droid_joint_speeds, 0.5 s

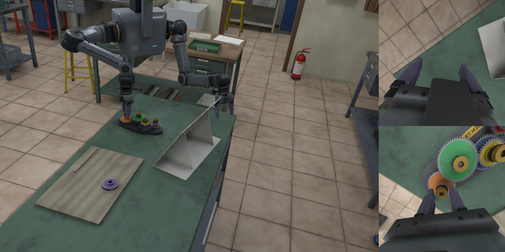R joints 105 46 -124 122 -65 -3 -114, 387 -236 87, 0 0 -100, 99 11 0, 36. L joints 24 0 11 92 -8 -96 -3, 609 310 77, 34 0 -94, 0 -100 0, 94. Torso joints 462. Base. Camera 1925 -735 1031, -72 44 -54, 47 88 8

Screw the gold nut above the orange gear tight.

[0.05, -0.03, -0.07, 0.00, 0.05, 0.01, -1.57, 1.00, 0.00, 0.00, 0.00, 0.00, 0.00, 0.00, 0.00, 0.00, -0.001, 0.000, 0.000, 0.000]
